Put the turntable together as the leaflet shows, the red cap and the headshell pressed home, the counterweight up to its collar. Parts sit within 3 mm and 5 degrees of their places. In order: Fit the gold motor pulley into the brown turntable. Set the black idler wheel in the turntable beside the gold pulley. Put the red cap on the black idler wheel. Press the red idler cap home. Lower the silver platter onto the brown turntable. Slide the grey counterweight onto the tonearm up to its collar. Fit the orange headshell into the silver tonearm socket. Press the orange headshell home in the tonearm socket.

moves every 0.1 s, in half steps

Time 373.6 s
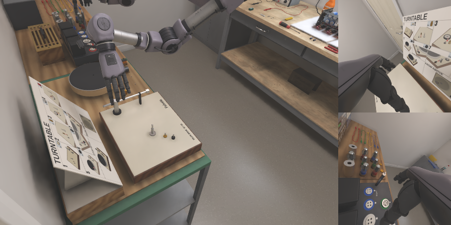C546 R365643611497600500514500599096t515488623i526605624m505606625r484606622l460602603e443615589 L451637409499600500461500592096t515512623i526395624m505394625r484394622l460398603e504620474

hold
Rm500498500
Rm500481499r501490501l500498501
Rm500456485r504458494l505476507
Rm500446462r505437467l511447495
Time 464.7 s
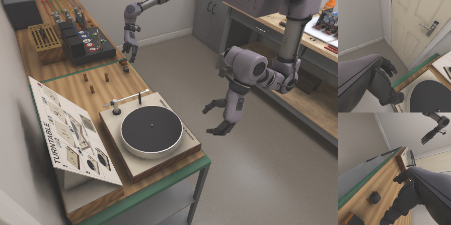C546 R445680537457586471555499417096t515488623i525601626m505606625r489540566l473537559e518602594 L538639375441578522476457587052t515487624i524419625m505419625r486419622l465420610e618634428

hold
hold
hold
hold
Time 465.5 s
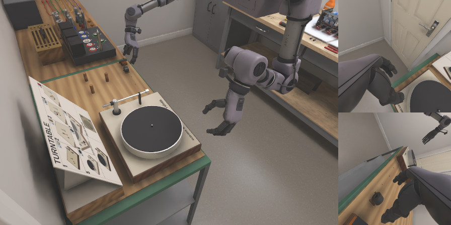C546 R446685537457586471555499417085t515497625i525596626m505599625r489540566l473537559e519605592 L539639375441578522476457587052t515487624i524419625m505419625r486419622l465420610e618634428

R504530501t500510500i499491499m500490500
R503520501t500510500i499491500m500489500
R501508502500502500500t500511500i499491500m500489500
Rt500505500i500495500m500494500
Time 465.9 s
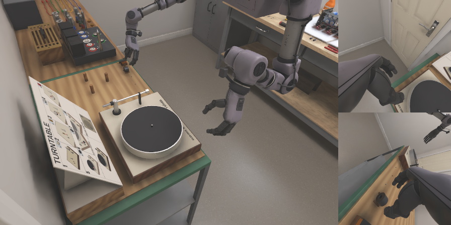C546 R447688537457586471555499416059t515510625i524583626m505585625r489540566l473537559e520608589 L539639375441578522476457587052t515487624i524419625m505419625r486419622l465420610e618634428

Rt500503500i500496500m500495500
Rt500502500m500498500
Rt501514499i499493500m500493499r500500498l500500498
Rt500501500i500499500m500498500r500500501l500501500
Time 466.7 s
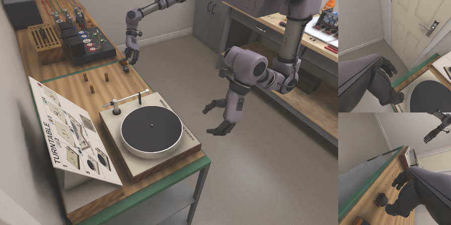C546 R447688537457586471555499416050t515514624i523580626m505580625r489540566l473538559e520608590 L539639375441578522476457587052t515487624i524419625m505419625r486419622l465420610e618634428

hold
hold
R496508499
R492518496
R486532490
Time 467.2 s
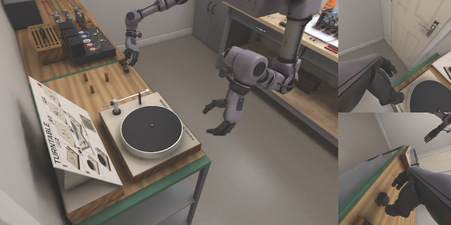C546 R446691537457586471555499416051t515514624i523580626m505580625r489540566l473538559e520610588 L539639375441578522476457587052t515487624i524419625m505419625r486419622l465420610e618634428

R483540489
R483540489
R487536492t500502500i500498500m500499500
R491530492t500505500i500495500m500496500
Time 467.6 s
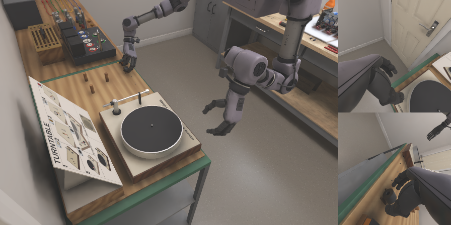C546 R443699535457586471555499416049t515515624i523579626m505579625r489540566l473538559e517616578 L539639375441578522476457587052t515487624i524419625m505419625r486419622l465420610e618634428

R496522495
R497512499i500499500m500499500
R498504501t501509499i500496499m500496499r500500498l500500499
Rt501500500i500499500m500500501r500500499l500500501
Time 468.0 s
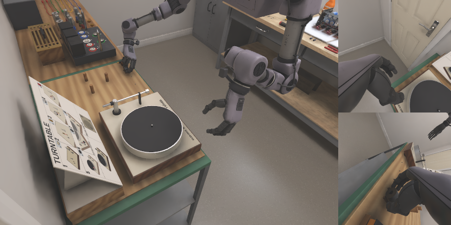C546 R442701534457586471555499416040t515520624i523575625m505576625r489540566l473538559e515617575 L539639375441578522476457587052t515487624i524419625m505419625r486419622l465420610e618634428

Rt500505500i500496500m500497500r500500499l500500499
Rt499499500i500499500m500500501r500500501l500500501
Rt499503500i500496500m500496500
Rt500503500i500495500m500495500
Rm500495500
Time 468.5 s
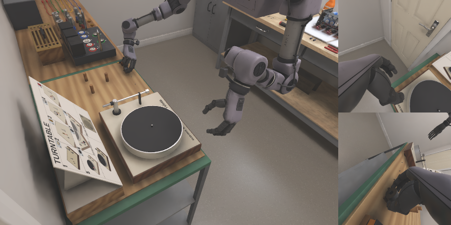C546 R442701534457586471555499416031t515523624i522570625m505570625r489540566l473538560e515617575 L539639375441578522476457587052t515487624i524419625m505419625r486419622l465420610e618634428

Rt500498500m500495500
Rt500498500i500500499m500495500
Rt500505499i500497499m500499499l500500499
Rt501515497i500494499m500497498r500500498l500500498
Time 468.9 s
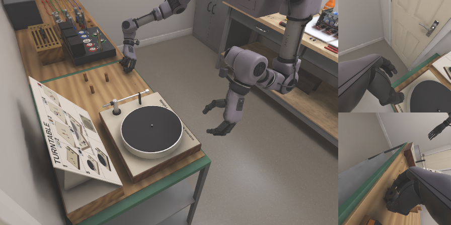C546 R442701534457586471555499416030t515523624i522568625m505568625r489540566l473538559e516617575 L539639374441578522476457587052t515487624i524419625m505419625r486419622l465420610e618634428

Rt502520495i499491498m500495497r500500497l500500497
Rm500493498r500500497
Ri499490498m500492498r500500497l500500498
Rr500500497l500500498
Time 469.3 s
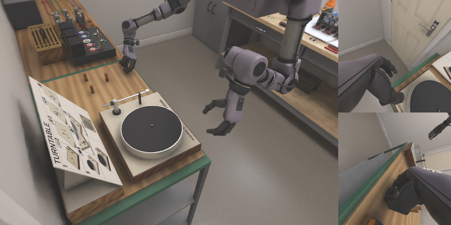C546 R442701534457586471555499416028t515525624i522568625m505568625r489540562l473538557e515617575 L539639375441578522476457587052t515487624i524419625m505419625r486419622l465420610e618634428

Rm500492497r500500497l500500498
Rt502517496i499490497r500500497l500500498
Rt502518495m500492497r500501497l500501498
R500498500i499489497l500501498
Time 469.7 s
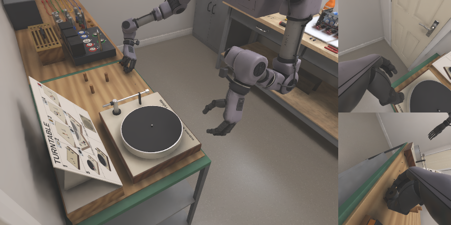C546 R442701534457586471555499416028t515525624i522568625m505568625r488541558l473538554e515617575 L539639375441578522476457587052t515487624i524419625m505419625r486419622l465420610e618634428

R500488500t502519495r500501498l500501498
R499476498
R499464490
R497458478r500502499l500501499
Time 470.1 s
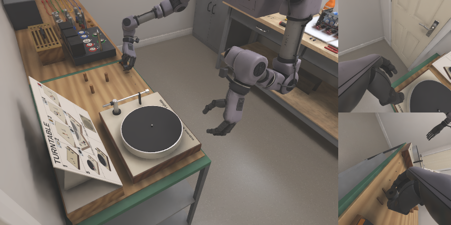C546 R442696533457586471555499416028t515525624i522568625m505568625r488542556l473539552e517616578 L539639375441578522476457587052t515487624i524419625m505419625r486419622l465420610e618634427

R495460460
R491466437
R490468415
R487468401
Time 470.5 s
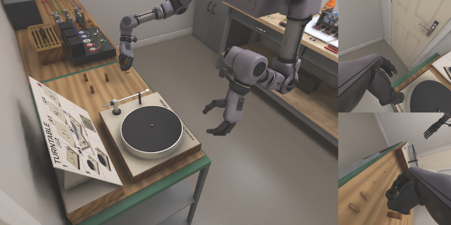C546 R440688518457586471555499416028t515525624i522568625m505568625r488543556l472540551e518618575 L539639375441578522476457587052t515487624i524419625m505419625r486419622l465420610e618634428

R486468393
R487472394498500501500
R486470391
R486472393
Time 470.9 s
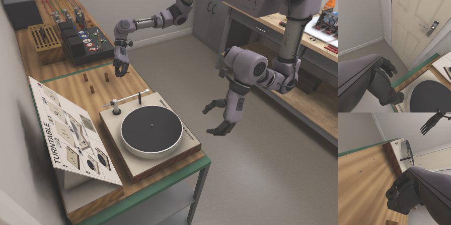C546 R438683498457585471555499416028t515525624i522568625m505568625r488543556l472540551e517626558 L539639375441578522476457587052t515487624i524419625m505419625r486419622l465420610e618634428

R486470393
R486470393
R486470393
R486470391499500503500
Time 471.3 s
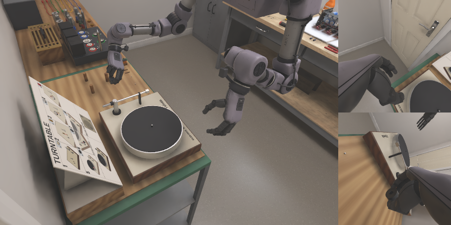C546 R435677475457585471555499416028t515525624i522568625m505568625r488543556l472540551e514629537 L539639375441578522476457587052t515487624i524419625m505419625r486419622l465420610e618634428

R488470390
R487472394
R487472394
R487470394
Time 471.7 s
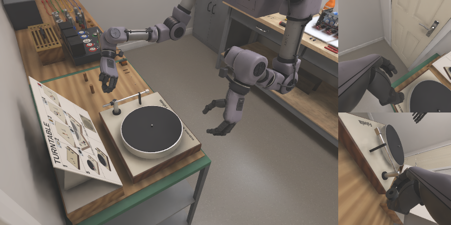C546 R432670448456585470555499416028t515525624i522568625m505568625r488543556l472540551e511626515 L539639375441578522476457587052t515487624i524419625m505419625r486419622l465420610e618634428

R487470394
R488470396
R490474408
R492480427
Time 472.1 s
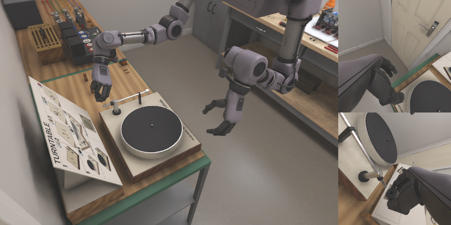C546 R429665428456585470555499416028t515525624i522568625m505568625r488543556l472540551e506617498 L539639374441578522476457587052t515487624i524419625m505419625r486419622l465420610e618634428

R495492449
R498506469
R500530487
R501546497
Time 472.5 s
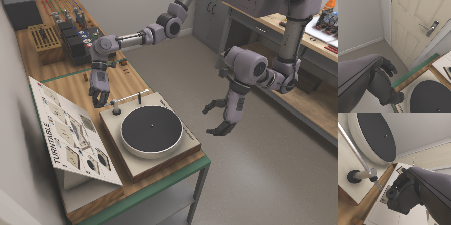C546 R429668422456585470555499416028t515525624i522568625m505568625r488543556l472540551e503612492 L539639374441578522476457587052t515487624i524419625m505419625r486419622l465420610e618634428

R503546501
R503532501
R501516502
hold
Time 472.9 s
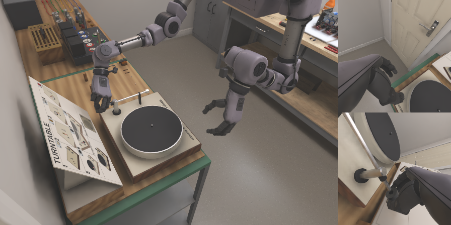C546 R429674422456585470555499416028t515525624i522568625m505568625r488543556l472540551e502611492 L539639375441578522476457587052t515487624i524419625m505419625r486419622l465420610e618634428

hold
hold
R506498504499498503500
R513498506499496503500
R516498509
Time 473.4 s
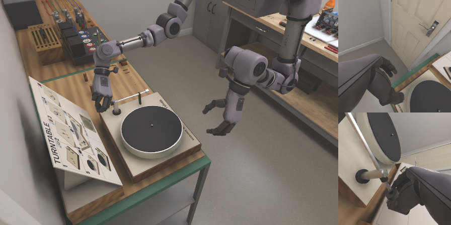C546 R430674423456584469556499417028t515525624i522568625m505568625r488543556l472540551e504613493 L539639374441578522476457587052t515487624i524419625m505419625r486419622l465420610e618634427

R513496508
R513500508
R513500506
hold
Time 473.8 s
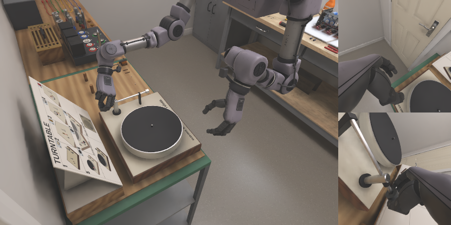C546 R433674424456584469556499417028t515525624i522568625m505568625r488543556l472540551e508616495 L539639375441578522476457587052t515487624i524419625m505419625r486419622l465420610e618634427

R501498502
hold
hold
R506498504
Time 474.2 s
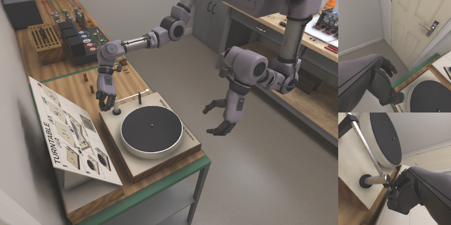C546 R434674425456584469556499417028t515525624i522568625m505568625r488543556l472540551e508616495 L539639375441578522476457587052t515487624i524419625m505419625r486419622l465420610e618634427

R513498508
R521500512
R522500514
R521500512
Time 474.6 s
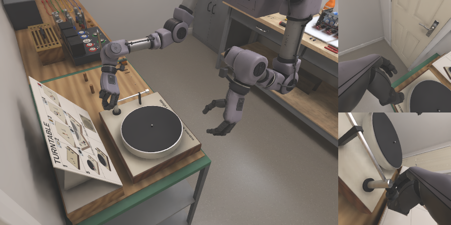C546 R437674427456584469556499417028t515525624i522568625m505568625r488543556l472540551e513620497 L539639375441578522476457587052t515487624i524419625m505419625r486419622l465420610e618634427

R517498511
R508498506
R500500500t501514497i499491498m500494499
Rt500505499i500497499m500498499
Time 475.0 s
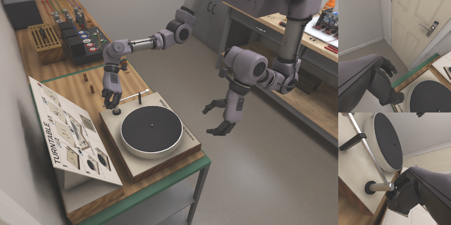C546 R439674428456584469556499417028t515525624i522568625m505568625r488543556l472540551e515621498 L539639374441578522476457587052t515487624i524419625m505419625r486419622l465420610e618634427

R500500500t500499500i500501500m500500499
Rm500501500
Rm500501500
Rt500499500i500501500m500501500
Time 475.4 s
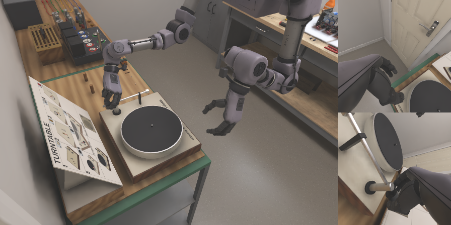C546 R439674428456584469556499417032t515523624i523570626m505570625r488543556l472540551e515621498 L539639375441578522476457587052t515487624i524419625m505419625r486419622l465420610e618634428

Rt500497500i500503500m500503500
Rt500493500i501507500m500506500r500499503l500499502
Ri501507500m500507500r500497506l500499504
Rr500497507l501498505
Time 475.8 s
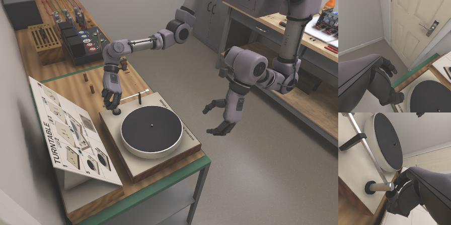C546 R439674428456584469556499417041t515519624i523575626m505574625r488543557l472539553e515621498 L539639375441578522476457587052t515487624i524419625m505419625r486419622l465420610e618634428

Rr500498506l500499505
Rr500500504l500499504
R500498500
R500490500
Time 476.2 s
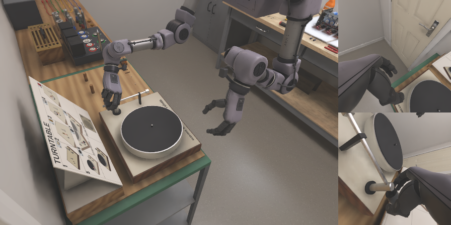C546 R439674428456584469556499417047t515516624i523578626m505578625r489540565l473537559e515621498 L539639375441578522476457587052t515487624i524419625m505419625r486419622l465420610e618634428

R500478500r500500501
R503462501
R505452502
R508458504
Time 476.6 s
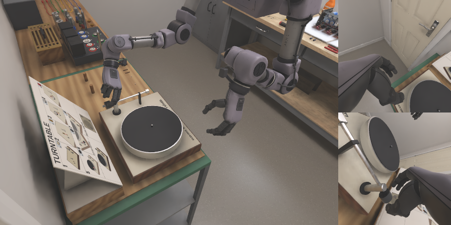C546 R440666428456584469556499417047t515516624i523578626m505578625r489540566l473537559e516622497 L539639375441578522476457587052t515487624i524419625m505419625r486419622l465420610e618634427

R506472504
R503486503
hold
hold
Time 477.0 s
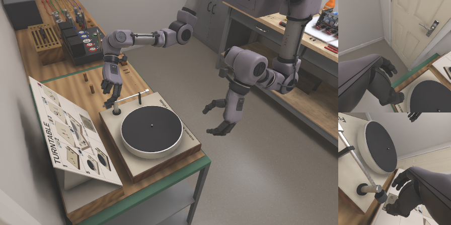C546 R440663429456584469556499417047t515516624i523578626m505578625r489540566l473537559e517622497 L539639375441578522476457587052t515487624i524419625m505419625r486419622l465420610e618634427

R501492502
R500486506
R500488525
R499494547t500502500i500498500m500498500
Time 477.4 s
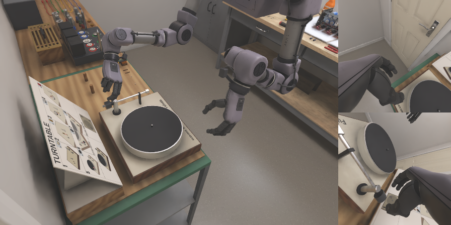C546 R440660431456584469556499417047t515516624i523578626m505578625r489540566l473537559e518623499 L539639374441578522476457587052t515487624i524419625m505419625r486419622l465420610e618634427

R498502575t500505500i499495500m500495500
R498510592i499495500
R497516602t500504500i499494500m500495500
R497516602t501500500i500499500m500499500
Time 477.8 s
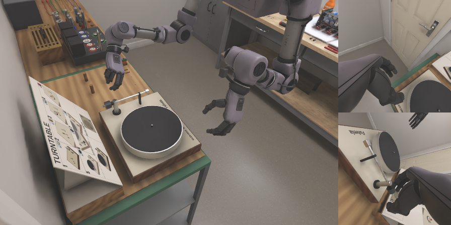C546 R440662447456584469556499417038t515520624i523573626m505573625r489540566l473537559e518628514 L539639375441578522476457587052t515487624i524419625m505419625r486419622l465420610e618634427

R496518607t501505499i500497499m500497499r500500499
R496518605500498500500t501500500i500499500m500499500r500499500
R496518605t500501500i500499500
R496516607t500507499i500496499m500497499r500500499l500500499
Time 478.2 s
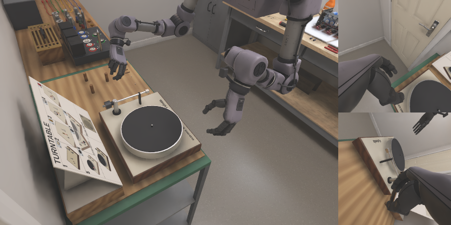C546 R439665469456584469557499418033t516523624i523571625m505571625r489540566l473537559e518630537 L539639375441578522476457587052t515487624i524419625m505419625r486419622l465420610e618634427

R499518608t499500500i500499500m500499500r500501500l500500501
R498518606t500501500i500499500m500499500l500500501
R496518607t500497501i500502501m500501501r500500501
R496516607
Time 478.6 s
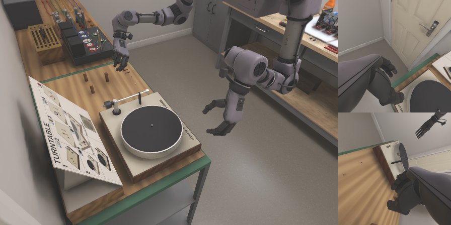C546 R439669495456584469557499418030t515524624i522569625m505569625r489540566l473537560e517624562 L539639375441578522476457587052t515487624i524419625m505419625r486419622l465420610e618634427

R496518607i500501500
R496518607
R498516606
R499516608
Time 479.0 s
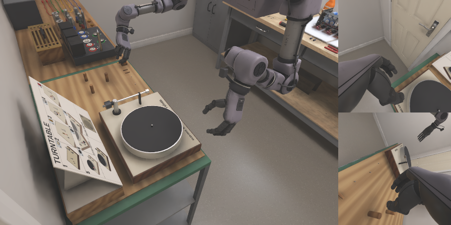C546 R438673518456584469557499418032t515523624i523570625m505570625r489540566l473537560e516612582 L539639374441578522476457587052t515487624i524419625m505419625r486419622l465420610e618634427

R496518607
R496518605
R496522601502500499500
R500528597
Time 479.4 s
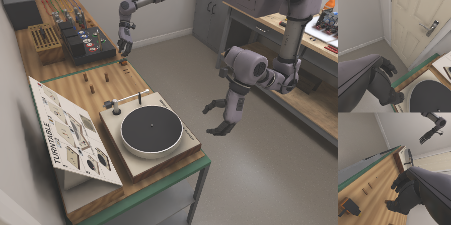C546 R438676538456584469557499418032t515523624i523570625m505570625r489540566l473537560e513601592 L539639375441578522476457587052t515487624i524419625m505419625r486419622l465420610e618634427

R499534578
R499538558
R498536532
R501528515
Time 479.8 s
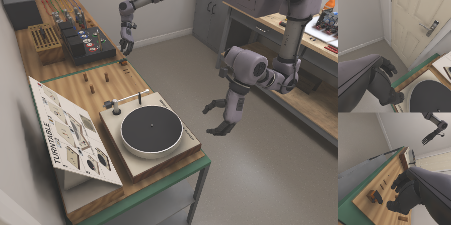C546 R437684553456584469557499418032t515523624i523570625m505570625r489540566l473537560e512602591 L539639375441578522476457587052t515487624i524419625m505419625r486419622l465420610e618634428

R499514504
hold
R500500500
hold
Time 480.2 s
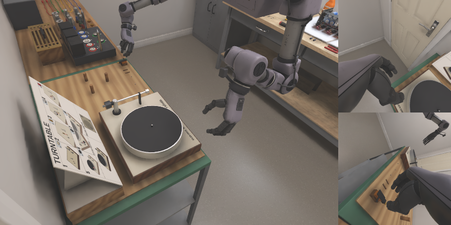C546 R437686554456584469557500418032t515523624i523570625m505570625r489540566l473537560e511603589 L539639375441578522476457587052t515487624i524419625m505419625r486419622l465420610e618634428

R500500500
hold
R497504499
R494512496499500498500
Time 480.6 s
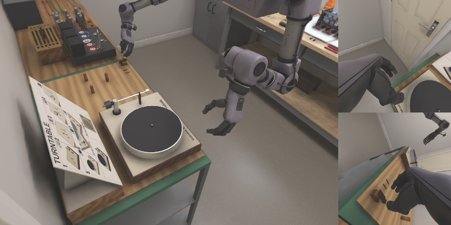C546 R437687554456584469557499418032t515523624i523570625m505570625r489540566l473537560e511604589 L539639375441578522476457587052t515487624i524419625m505419625r486419622l465420610e618634428

R491524492
R486534490
R486540490
R488538489
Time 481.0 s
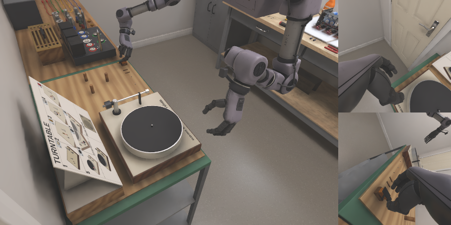C546 R435693552457585469557499418032t515523624i523570625m505570625r489540566l473537560e507609580 L539639375441578522476457587052t515487624i524419625m505419625r486419622l465420610e618634428

R491532492502500499500t500504500i500497500m500497500
R494524496t500507499m500497499l500500499
R497516497t500501500i500499500m500499500
Rt500503500i500499500m500499500
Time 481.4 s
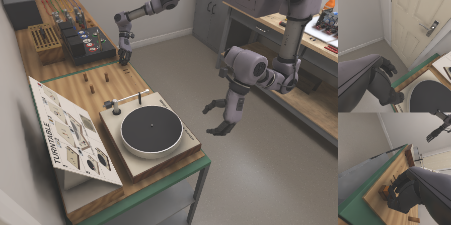C546 R433699551457585469557499418026t515527624i522568625m505568625r489540566l473537559e503611573 L539639374441578522476457587052t515487624i524419625m505419625r486419622l465420610e618634428

Rt501509498i500495499m500495499r500500498l500500499
Rt500502500i500499500m500499500r500499500l500500501
Rt500497500r500500501l500500501
Rt499494501r500500501
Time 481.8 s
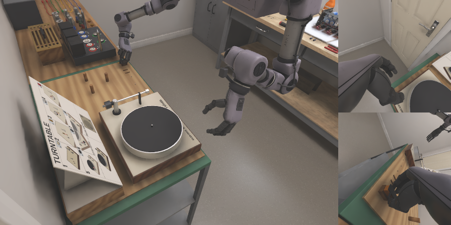C546 R433699551457585469557499418022t515529624i522566625m505566625r489540566l473537560e503611573 L539639375441578522476457587052t515487624i524419625m505419625r486419622l465420610e618634428

Rt500501500i500497500m500497500
Rt500504500i500495500m500496500
Rm500495500
Rt500503500i500495500m500496500
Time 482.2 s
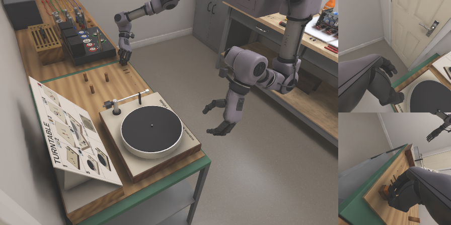C546 R433699551457585469557499418016t515531624i522562625m505562625r489540566l473537560e503611573 L539639375441578522476457587052t515487624i524419625m505419625r486419622l465420610e618634428

Rt500501500i500495500m500495500
Rt500499500i500499500m500499500
Rt501510497i500497498m500497498r500500499l500500499
Rt502520493i499493497m500493496r500500497l500500497
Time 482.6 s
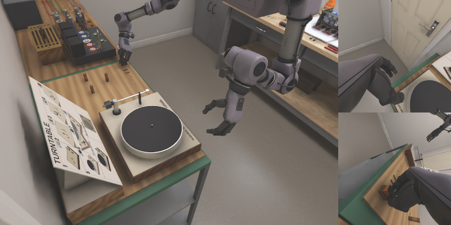C546 R433699551457585469557499418014t515531624i522560625m505560625r489540566l473537559e503611573 L539639375441578522476457587052t515487624i524419625m505419625r486419622l465420610e618634428

Rt503525491i499489496m500490495
Rm500489495r500500497l500500497
Rt502522492i499488496r500500497l500500498
R500502500r500500497l500500498
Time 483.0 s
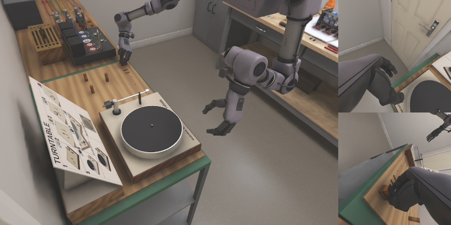C546 R433699551457585469557499418011t515534624i522560625m505560625r489540561l473537555e503611573 L539639375441578522476457587052t515487624i524419625m505419625r486419622l465420610e618634428

Rr500500497l500500498
hold
R500500500r500501497l500501498
R500494500
